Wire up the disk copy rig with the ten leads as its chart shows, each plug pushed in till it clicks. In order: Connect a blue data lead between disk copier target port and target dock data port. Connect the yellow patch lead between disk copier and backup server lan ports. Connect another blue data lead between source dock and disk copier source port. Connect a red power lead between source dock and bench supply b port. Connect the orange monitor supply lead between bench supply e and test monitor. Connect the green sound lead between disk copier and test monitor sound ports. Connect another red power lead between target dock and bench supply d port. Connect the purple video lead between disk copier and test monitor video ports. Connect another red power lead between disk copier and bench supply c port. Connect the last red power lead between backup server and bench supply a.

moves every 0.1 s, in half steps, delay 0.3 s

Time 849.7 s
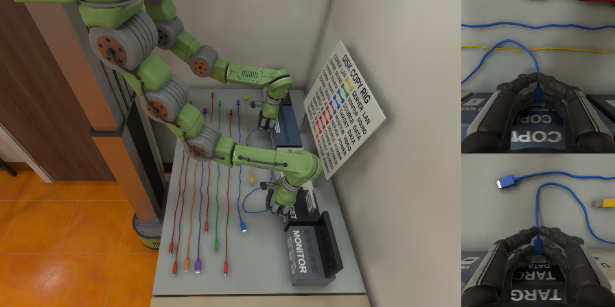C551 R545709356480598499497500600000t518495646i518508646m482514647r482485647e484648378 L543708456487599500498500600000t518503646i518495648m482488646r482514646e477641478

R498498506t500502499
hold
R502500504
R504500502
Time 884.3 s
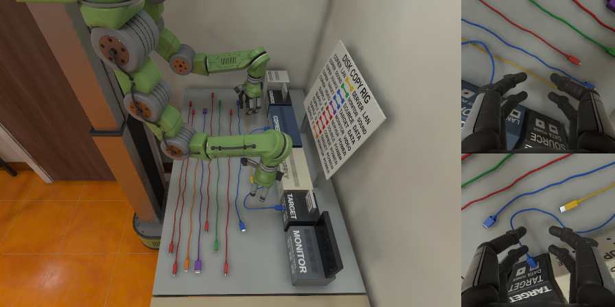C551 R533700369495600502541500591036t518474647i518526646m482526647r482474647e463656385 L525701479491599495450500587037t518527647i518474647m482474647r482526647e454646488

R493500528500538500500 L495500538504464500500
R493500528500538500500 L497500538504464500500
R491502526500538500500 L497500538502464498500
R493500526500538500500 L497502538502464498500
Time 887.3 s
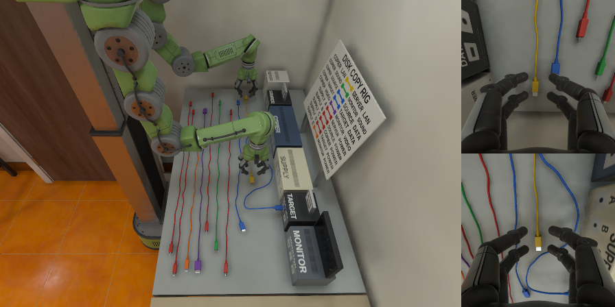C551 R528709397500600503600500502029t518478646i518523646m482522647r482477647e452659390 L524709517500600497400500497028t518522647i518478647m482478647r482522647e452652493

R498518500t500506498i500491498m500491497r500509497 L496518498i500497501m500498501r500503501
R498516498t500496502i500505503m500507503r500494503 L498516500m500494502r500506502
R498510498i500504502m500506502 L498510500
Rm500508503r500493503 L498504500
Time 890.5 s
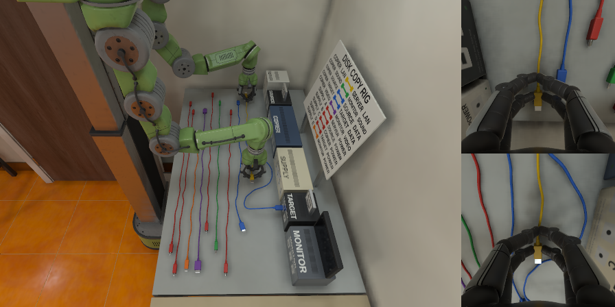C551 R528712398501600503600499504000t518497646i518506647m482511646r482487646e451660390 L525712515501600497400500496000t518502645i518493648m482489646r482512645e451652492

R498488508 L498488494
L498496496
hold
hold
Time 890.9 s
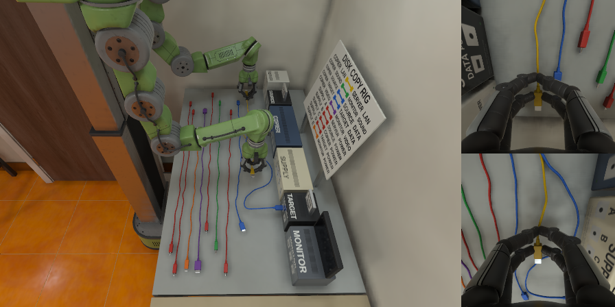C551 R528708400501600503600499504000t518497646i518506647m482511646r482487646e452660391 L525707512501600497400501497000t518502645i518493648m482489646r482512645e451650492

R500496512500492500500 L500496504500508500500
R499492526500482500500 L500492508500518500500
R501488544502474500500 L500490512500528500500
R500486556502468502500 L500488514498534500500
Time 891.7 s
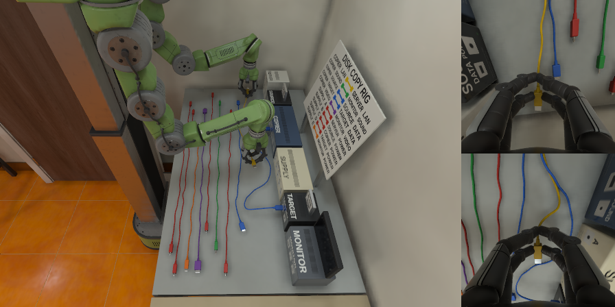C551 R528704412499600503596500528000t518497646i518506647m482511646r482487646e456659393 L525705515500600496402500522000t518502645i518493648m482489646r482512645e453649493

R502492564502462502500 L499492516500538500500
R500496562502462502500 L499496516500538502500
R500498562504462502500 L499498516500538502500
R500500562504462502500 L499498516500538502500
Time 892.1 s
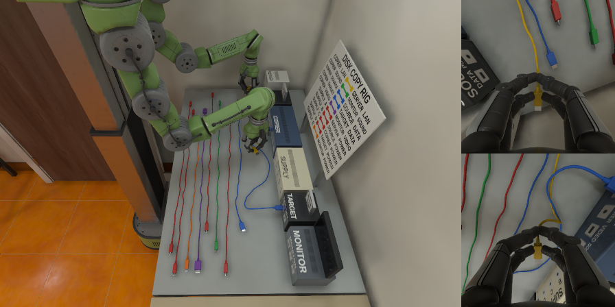C551 R529702424498600504586500550000t518497646i518506647m482511646r482487646e459658395 L526703518498600496411500545000t518502645i518493648m482489646r482512645e455647494

R500500562502462500500 L499498516498538500500
R500500562502462500500 L501500516498538500500
R500500562502462502500 L500502514500538502500
R502500562502462502500 L500500514500538502500
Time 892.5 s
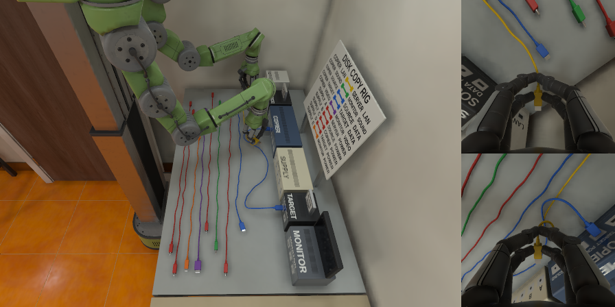C551 R529702438494600504569501572000t518497646i518506647m482511646r482487646e465656400 L526703522495600496426499568000t518502645i518493648m482489646r482512645e457646495

R502500562502462500500 L499500516500538500500
R500500562502462500500 L499500516500538500500
R500498562504462500500 L499498516500538502500
R500498562504462500500 L500498514500538502500
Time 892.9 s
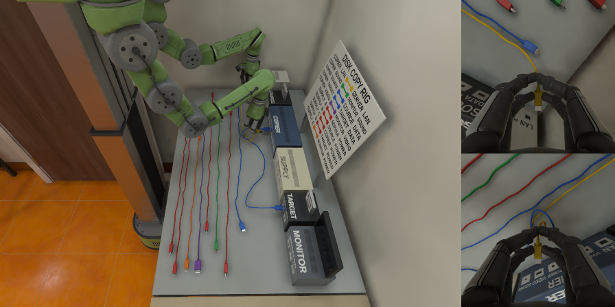C551 R530703453492600502543501590000t518497646i518506647m482511646r482487646e471653409 L526703526493600497451500587000t518502645i518493648m482489646r482512645e460644497

R500500562502462502500 L500498514500538500500
R502500560502462502500 L502502514500538500500
R508506556502466500500 L508508514500534502500
R516514547502472500500 L516516513500530502500
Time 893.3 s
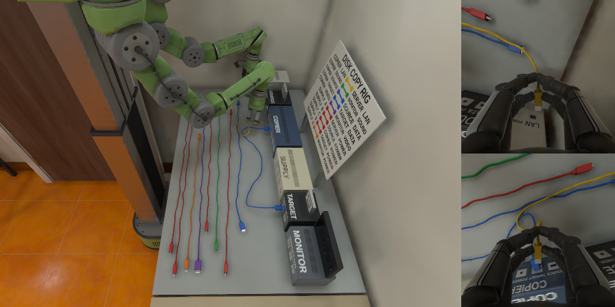C551 R530703466490600501516501599000t518497646i518506647m482511646r482487646e476648417 L527703529492600498478500597000t518502645i518493648m482489646r482512645e461643498

R523522529502482500500 L524520507500518500500
R528522509 L526522501
R518514499 L516514499
hold
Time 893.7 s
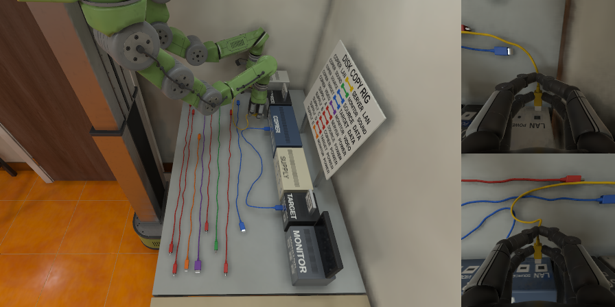C551 R533706476489599499495500600000t519497646i518506647m482511646r482487646e483642425 L530707532490600499498500600000t518502645i518493648m482489646r482512645e466642500

hold
hold
L498498498
hold
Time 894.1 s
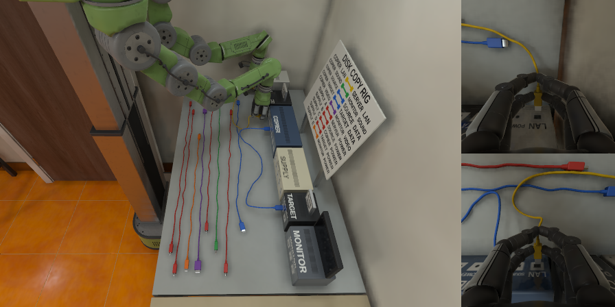C551 R536708477490599500495500600000t518497646i518506647m482511646r482487646e484640426 L532709532491600500498500600000t518502645i518493648m482489646r482512645e467643501

R500500498
R500500496 L500498496500502500500
hold
hold
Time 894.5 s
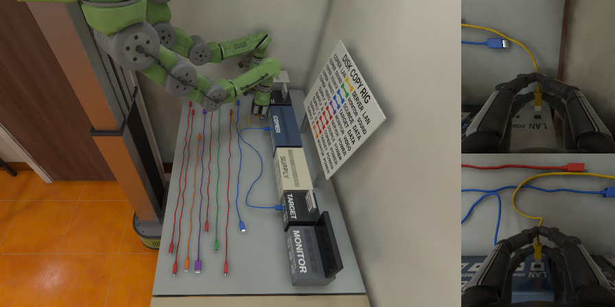C551 R536708477490599500495500600000t518497646i518506647m482511646r482487646e484640426 L532709532491600500498500600000t518502645i518493648m482489646r482512645e467643501

hold
hold
hold
hold
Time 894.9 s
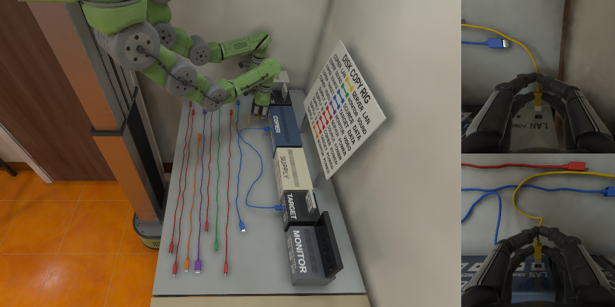C551 R536708476490599500495500600000t518497646i518506647m482511646r482487646e484640426 L532709532491600500499500600000t518502645i518493648m482489646r482512645e467643501

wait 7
L504498500
R500500498 L508498500500498502500
L510498500
R502500498 L510498498
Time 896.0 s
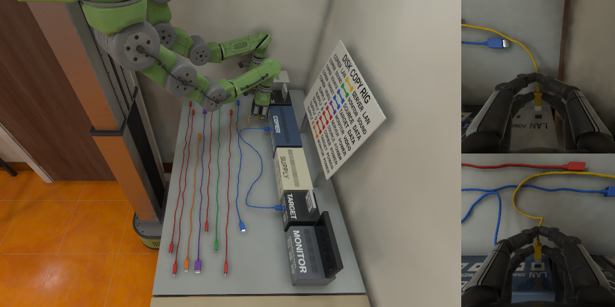C551 R536708476490599500495500600000t518497646i518506647m482511646r482487646e484640426 L532709532491600500499500600000t518502645i518493648m482489646r482512645e467643501

R504500498500498500500 L510498498
R506498498 L508498498
R508498498 L506498498
R508498498 L508496498
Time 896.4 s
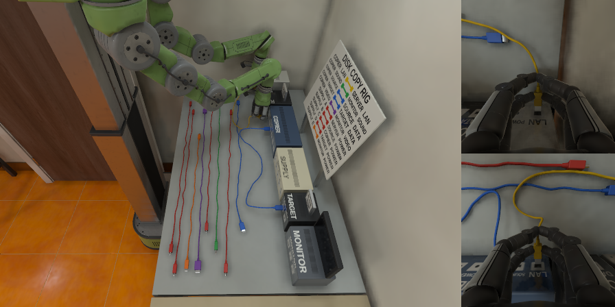C551 R537709476490599500495500600000t518497646i518506647m482511646r482487646e485640426 L535709532490599499498500600000t518502645i518493648m482489646r482512645e470642502

R508498498 L508498498
R508498498 L508498500
R510498498 L510498500
R512498498 L512498500
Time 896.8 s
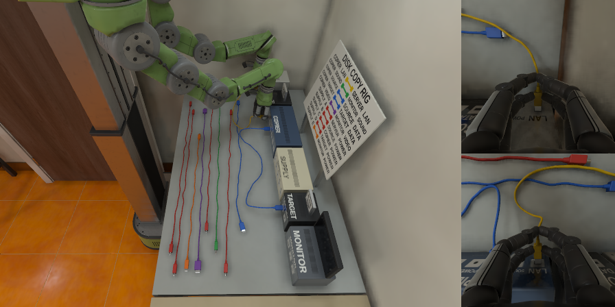C551 R539709476489599499495500600000t518497646i518506647m482511646r482487646e486638427 L537709532490599499498500600000t518502645i518493648m482489646r482512645e472641502

R514498498 L512498500
R514498498 L514498500
R516498499 L516498501
R516498499 L516498501
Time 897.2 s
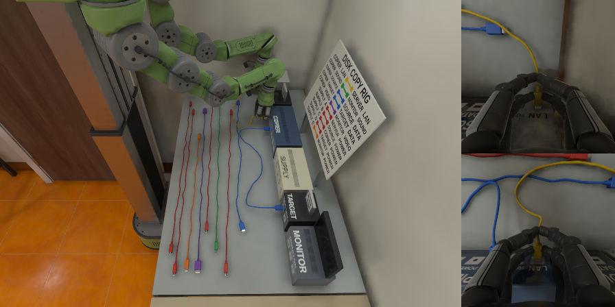C551 R540709476489599499495500600000t518497646i518506647m482511646r482487646e488637427 L538709532489599499498501600000t518502645i518493648m482489646r482512645e474641503

R516498501 L516498501
hold
hold
hold
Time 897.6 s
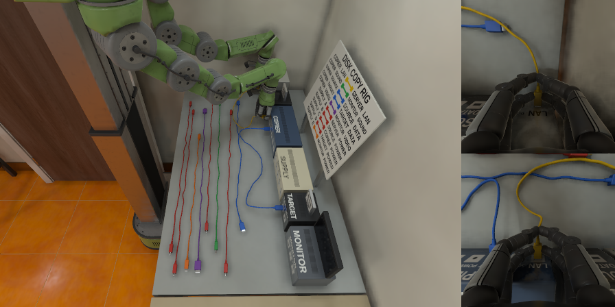C551 R542709476489599499495500600000t518497646i518506647m482511646r482487646e490635428 L540709532489599499498501600000t518502645i518493648m482488646r482512645e476640503

R504498498 L496498500
R498500498t500533475i500453459m500456466r500545467 L486498500t500469477i500548459m500544467r500456468
Rt500523483i500463472m500465477r500536477 L486500498t500479485i500537472m500535478r500465479
R498498498t500502495i500489491m500487493r500514493 L486500498t500499496i500512491m500513494r500486494
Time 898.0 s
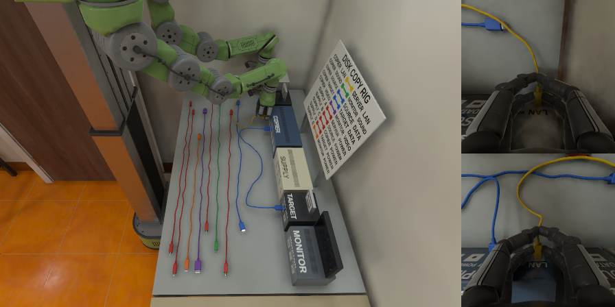C551 R542709476489599500495500600000t518497646i518506647m482511646r482487646e490635428 L540709532490599499498500600000t518502645i518493648m482488646r482512645e475640503

Rt500487500i500509499m500505501r500497501 Lt500514501i500491498m500496500r500503501
Rt500485501i500513500m500507501r500495501 Lt500515501i500488499m500493501r500506501
Rt500484502i500516501m500507501r500495501 Lt500512502i500488501m500493501r500506501
Rt500493501i500508501m500506501r500495501 Lr500505501
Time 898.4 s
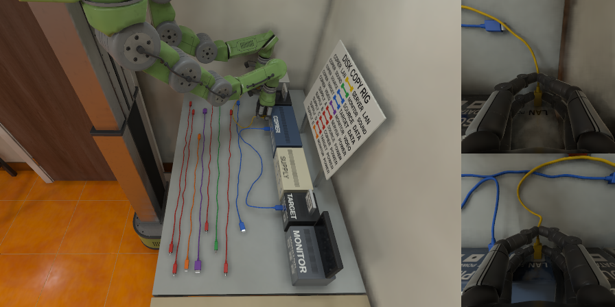C551 R542709476489599500495500600000t519494645i518506645m482512646r482486646e489636428 L539709532490600500498500600000t518506644i518494645m482487646r482513646e474641503

Rt500499500m500502500r500498500 Lm500499500r500502500
R498496496t500502500 L498494498r500499500
R494478496i500499500m500499500r500501500 L496478498r500499500
R490460488500502500500t500498500i500502500m500501500r500499500 L490462496500496500500t500503500i500497500m500498500r500502500
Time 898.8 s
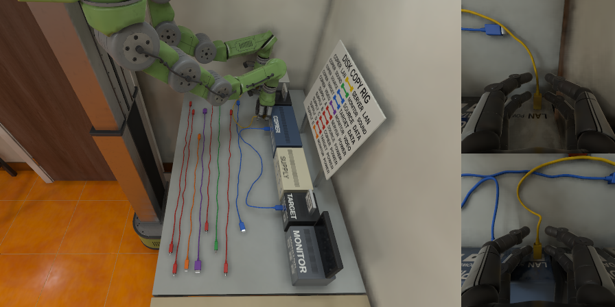C551 R542709477490599500495500600023t519480647i518519646m482519647r482481647e489636428 L538709533490599499498500600019t518518646i518483646m482481647r482519647e473641502

R481462457500510500500t500498500i500502500 L480462487500484500500
R475476423500520500500t500497500i500503500m500503500r500497500 L469474479502474500500i500497500m500497500r500503500
R469488399500524498500t500497500i500504500m500504500r500496500 L463484473502466498500t500504500i500495500m500495500r500505500
R470492389498526498500i500503500m500503500r500497500 L463492471500462498500t500503500i500497500m500497500r500503500
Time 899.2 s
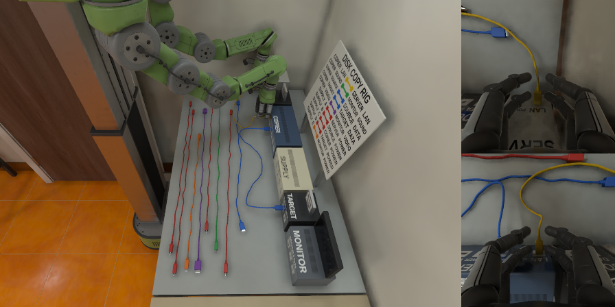C551 R541704475490599500496500600022t519481647i518519646m482519647r482481647e488638427 L537704532490599499496500600022t518519646i518481646m482481647r482519647e472640502

R470496387498526500500t500496500i500505500m500505500r500495500 L467496473500462500500t500505500i500495500m500495500r500505500
R472496389498528502500t500498500i500502500m500503500r500497500 L469498475500462500500t500502500i500497500m500498500r500502500
R474498389498528500500t500496500i500504500m500504500r500496500 L473500477500462500500t500503500i500496500m500496500r500504500
R474500389496530500500 L475500479500460500500t500502500
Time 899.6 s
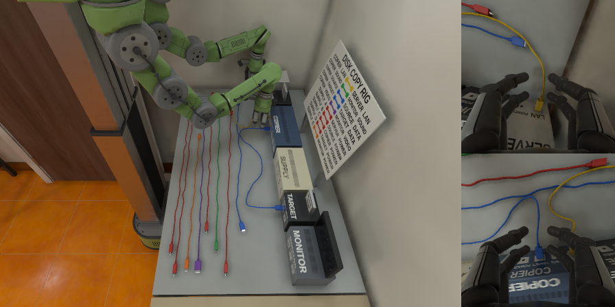C551 R535701455492600502513499599030t519477647i518523647m482523647r482477647e478649413 L530701527492600498471500596031t518523646i518477646m482477647r482523647e465642499

R476502389496532500500 L479500481502462498500m500498500r500502500e476504489
R478502387496534500500e455518458 L481500481502462498500
R478502385498534500500e455518464 L481500481502462500500
R478504385498534500500e457514471 L481502481500462500500
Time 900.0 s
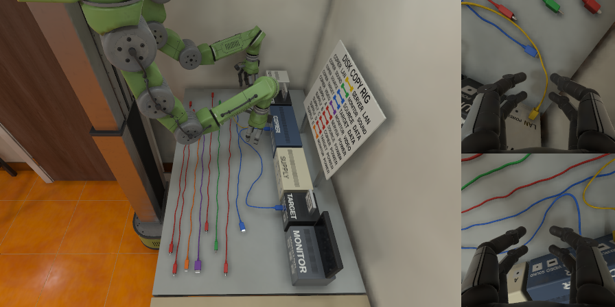C551 R529700429493600503536499593038t519473647i518527647m482527647r482473647e464656398 L524701522494600496442499582038t518527647i518473646m482473647r482527647e457645495

R478504387496534500500e461506477 L483500481502462500500
R478504389496536500500e465504481 L481502481502462500500
R478502389496534500500e468504485 L483502483502462498500
R478502387496534500500e474502489 L481502483500462498500
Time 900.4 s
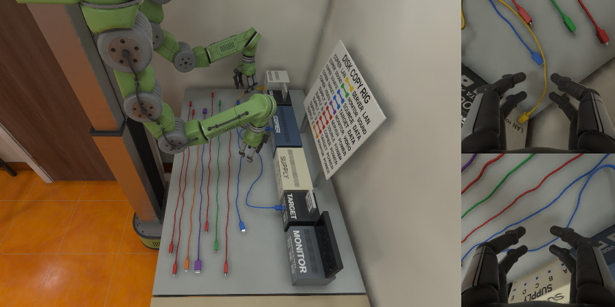C551 R525701409495600505556499583038t519473647i518527647m482527647r482473647e457658393 L521702519495600496424499565039t518527647i518472646m482473647r482527647e453646494

R476504387496534500500e482504491 L481502483500462500500
R476504387496536500500 L483500483502462500500e478498491
R478504387496536500500 L483502481502462498500
R480504389496534500500 L483502479500462498500
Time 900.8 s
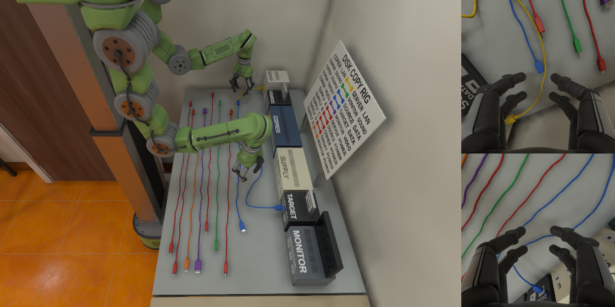C551 R520701383496600505576500565038t519473647i518527647m482527647r482473647e449659389 L517702515497600496408499538039t518527647i518472646m482473647r482527647e447649491

R484510391496534500500 L487508474500462500500
R489512398496532500500 L493512470502466500500
R495514420496526500500 L497514474502474500500
R498512444496520500500 L497512480500482500500
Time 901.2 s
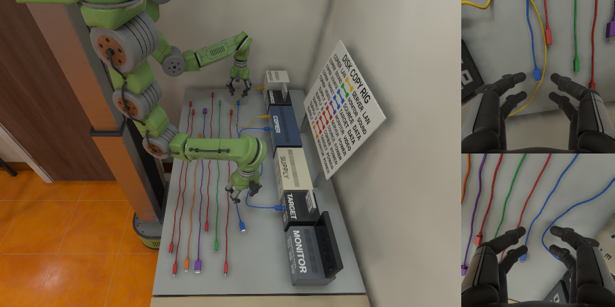C551 R517702363498600505589500546038t519473647i518527647m482527647r482473647e449659388 L514703511499600496401500514039t518527647i518472646m482473647r482527647e443649489

R499506472 L498506490498490500500
hold
R496498500
hold
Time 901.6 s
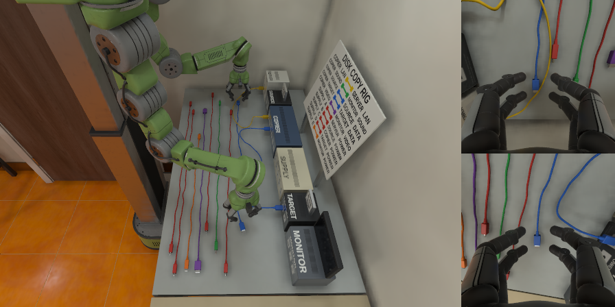C551 R516705347499600504595500530038t519473647i518527647m482527647r482473647e453659384 L514705506499600497400499496039t518527647i518472646m482473647r482527647e440651488

R498500500 L498498500
hold
R500508500500502500500t500505500i500495500m500495500r500506500 L502506500502500498500t500495500i500505500m500505500r500495500
R498520500500504500500 L504520500
R496530500500506498500t500505500i500495500m500495500 L506528500502502498500t500495500m500505500r500495500
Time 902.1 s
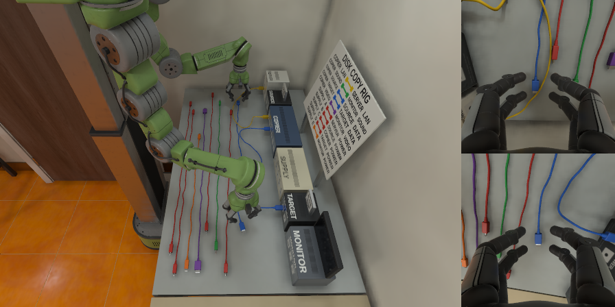C551 R516705347499600503595500530038t519473647i518527647m482527647r482473647e453659384 L513705506499600496400499496039t518527647i518472646m482473647r482527647e440651488

R498532500t500503499i500495499m500495499r500505499 L506530502i500504499m500504499r500496499
R498528500498504498500t500509497i500487496m500487496r500513496 L504526502t500490497i500514496m500514496r500486496
R498524500t500501500i500499500m500499500r500501500 L500522500t500498499i500503499m500503499r500497499
R496520500r500497501 L498520500t500493498i500510497m500510497r500490497
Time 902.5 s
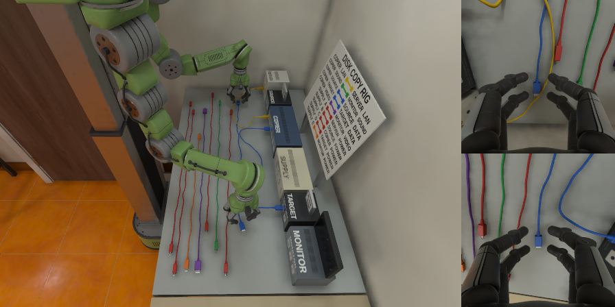C551 R516709347499600503596500528029t519478647i518523647m482523647r482478647e452659385 L515709506500600497400500497030t518522646i518477646m482477647r482523647e440652489

R498516500500500500500 L498518500t500505502i500494502m500494502r500506502
R498512500 L502512502i500495502
L506504500
R498502502 L510500500
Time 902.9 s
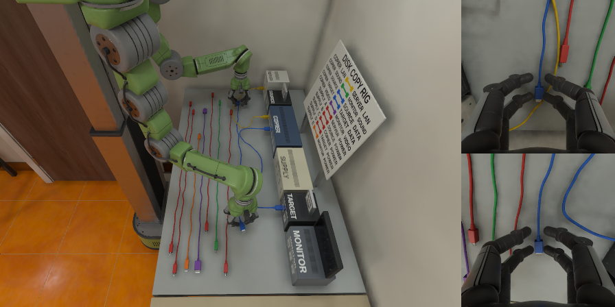C551 R516715347499600503597500526021t519481646i518518646m482518646r482483646e451660385 L515714506500600497400500497017t518517645i518484644m482484645r482516645e441653489

L510500500r500502501
R498502500 L508504500
R498504500 L504506500
R498504500 L502504502
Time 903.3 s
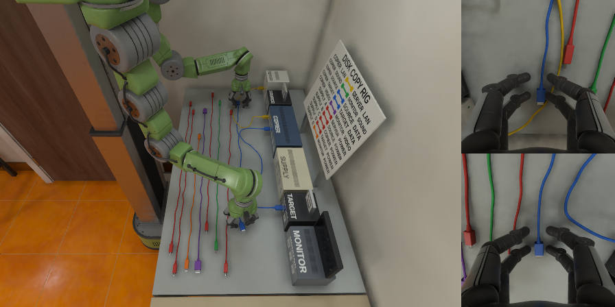C551 R516716347499600503597500526025t519480646i518521646m482520646r482479647e451660385 L517716506500600498400500497026t518521647i518480646m482480646r482521646e442653489

hold
hold
Rt500502500i500498500m500498500r500503500 Lt500497500i500502500m500502500r500496499
Rt500504500i500496500m500495500r500505500 L498502500t500495500i500504500m500505500r500494499
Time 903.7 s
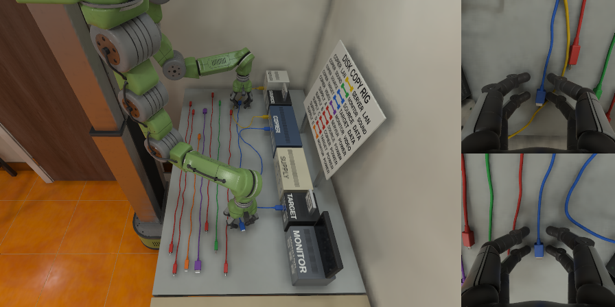C551 R516717347499600503597500526025t519480646i518521646m482520646r482479647e451660385 L518717506500600498400500497026t518521647i518479646m482479646r482522647e443653489

R498502500t500504500 Lt500495500
Rt500504500i500495500m500495500r500505500 Lt500495500i500504500m500505500r500495500
Rt500504500i500495500m500495500r500505500 Lt500495500i500504500m500505500r500496500
Rt500504500m500495500r500505500 Lt500495500i500504500m500505500r500496500
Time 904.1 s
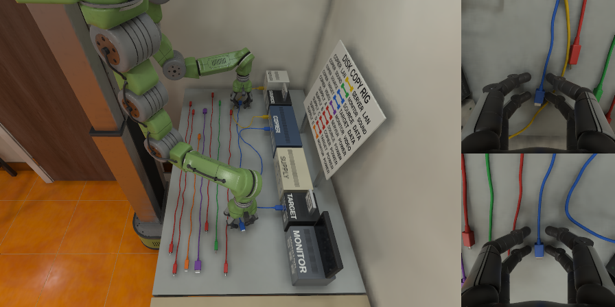C551 R516717347499600502597500526019t519483646i518518646m482517646r482482647e451660385 L518717506500600498400500497019t518517647i518482646m482482646r482518646e443653489

R500502502t500504500i500495500m500495500r500506500 Lt500495500i500504500m500501500r500495500
Rt500504500i500495500m500500499r500501500 Lt500494500i500504500m500500499r500501500
Rt500504500i500495500m500500499 Lt500494500i500504501r500501500
Rt500504500i500495500 Lt500494500i500504501
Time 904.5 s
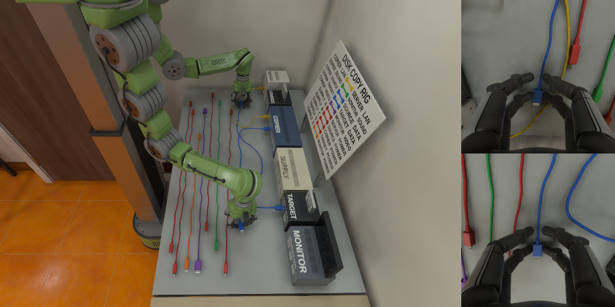C551 R516717347499600502597500526010t519487646i518513646m482514647r482483647e451660385 L518717506500600498400500497009t518512647i518486646m482484647r482515647e443653489

Rt500504500i500495500 Lt500494500i500505500
Rt500504500i500495500m500501500 Lt500494499i500506499m500499500
Rt500506497i500491496m500491497r500511496 Lt500495499i500507499
Rt500519489i500472483m500471485r500531485
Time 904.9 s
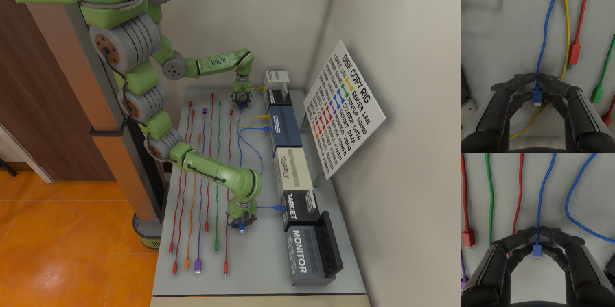C551 R516717347499600502597500526000t519492646i518508647m482514646r482482647e451660385 L518717506500600498400500497000t518505647i518490647m482484646r482515647e443653489

Rt500530479i500458467m500457471r500545470 Li500504498m500501499r500498499
Rt500532477i500456462m500454466r500547466 Lt500483491i500523488m500520492r500479491
Lt500471481i500539472m500537479r500462477
Rm500456467 Lt500464472i500549459m500546467r500454466
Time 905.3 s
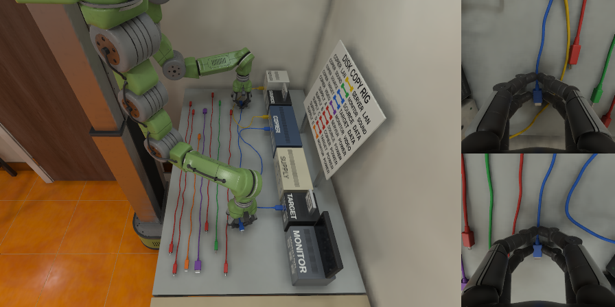C551 R516717347499600502597500526000t519495645i518505646m482512646r482485646e451660385 L518717506500600498400500497000t518504648i518491648m482483646r482516647e443653489

Lt500467474i500547460m500545468r500456467
hold
hold
hold
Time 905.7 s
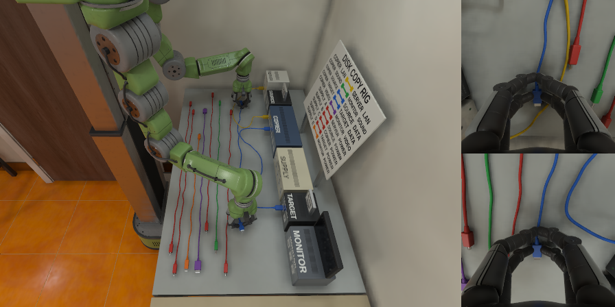C551 R516717347499600502597500526000t518496645i518505646m482511645r482485646e451660385 L518717506500600498400500497000t518500646i518492647m482486645r482512645e443653489

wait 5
R498494500 L498492500
R498486500 L498484500
R498476504 L498476496
R496470508 L498472492
R496468512 L498470490
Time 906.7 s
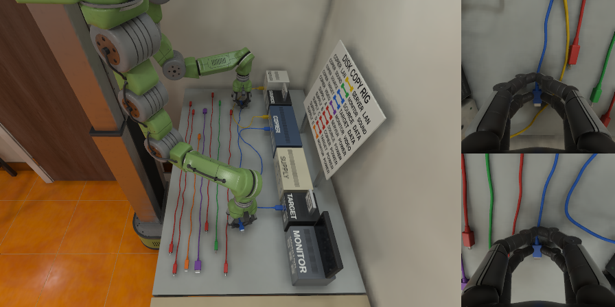C551 R516716347499600503597500526000t518495645i518505646m482511645r482485646e451660385 L518716506500600498400500497000t518500646i518492647m482486645r482512645e443653489

R496468514 L498470486
R495474516 L500474486
R496480512 L500480488
R498488506 L498488494
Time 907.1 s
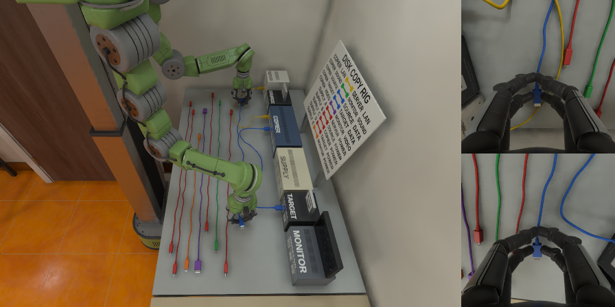C551 R515710349499600502597500526000t518495645i518505646m482511645r482485646e450660386 L518710504500600498400500497000t518500646i518492647m482486645r482512645e442652489

hold
hold
hold
hold
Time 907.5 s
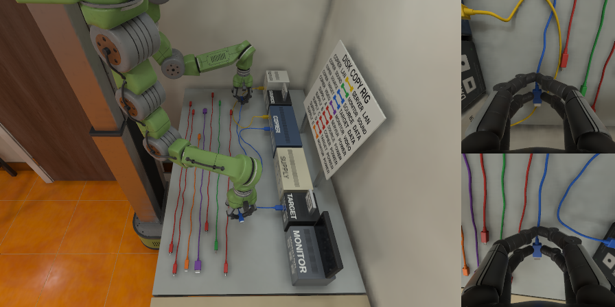C551 R515707351499600503597500526000t518495645i518505646m482511645r482485646e450659386 L518707502500600498400500497000t518500646i518492647m482486645r482512645e443652489

hold
R496498502 L498500502
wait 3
R501496520500494500500 L500496500500508500500
R505494544500486500500 L502494500500518500500
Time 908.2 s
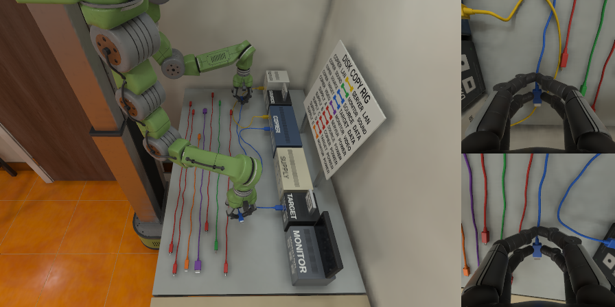C551 R515707351499600503597500526000t518495645i518505646m482511645r482485646e450659386 L518707502500600498400500497000t518500646i518492647m482486645r482512645e443652489

R508490568500478500500 L504490502500528500500
R509486584502472500500 L506488502500534500500
R511484594502468500500 L508486502500538500500
R513484598502466500500 L508488502500538500500
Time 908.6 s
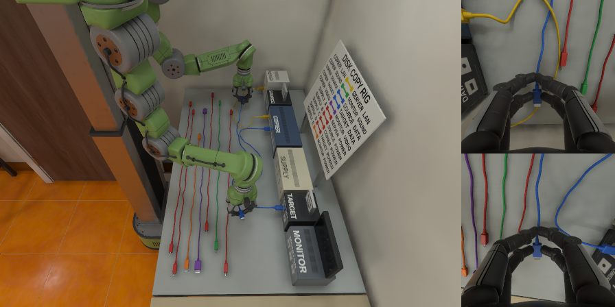C551 R516706357499600502595500532000t518495645i518505646m482511645r482485646e448659388 L519706502500600498400500506000t518500646i518492647m482486645r482512645e444651489

R513486598502466500500 L508488502500538500500
R513490598502466500500 L508490502500538500500
R513492598502466500500 L508494502500538500500
R513494600502466500500 L508496500500538500500
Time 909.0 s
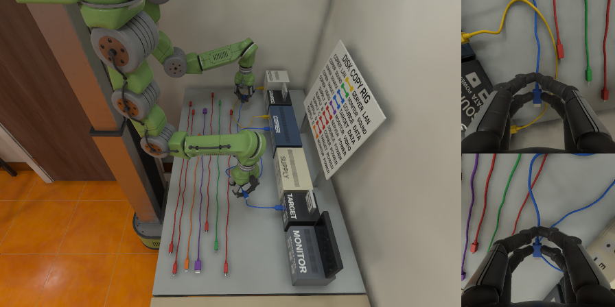C551 R519703377498600502584501554000t518495645i518505646m482511645r482485646e446659389 L521704503499600498405500533000t518500646i518492647m482486645r482512645e446650490

R513498600502466500500 L508498500500538500500
R513500600504466500500 L508500502500538500500
R513500600504466500500 L506500502498540500500
R513500598502468500500 L506500502498538500500
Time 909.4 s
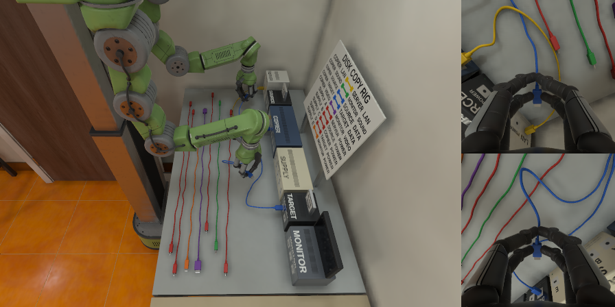C551 R521702395497600501571501570000t518495645i518505646m482511645r482485646e449659390 L522703503498600498416500555000t518500646i518492647m482486645r482512645e448649490

R513500598502468498500 L508500500500538500500
R515500601502466500500 L508500500500538500500
R515498601502466500500 L508500500500538500500
R515498601504466500500 L508500502500538500500
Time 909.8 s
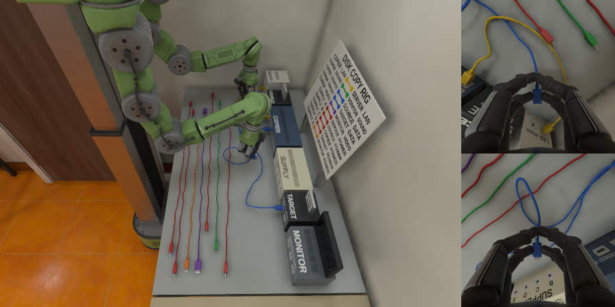C551 R524702416496600501552501586000t518495645i518505646m482511645r482485646e455658393 L524703503498600498435500576000t518500646i518492647m482486645r482512645e450648490

R513500598504466500500 L508500500500540498500
R513500598502466500500 L506500500500540498500
R513498598502466498500 L506500500500538500500
R515500597502468498500 L508500500500538500500
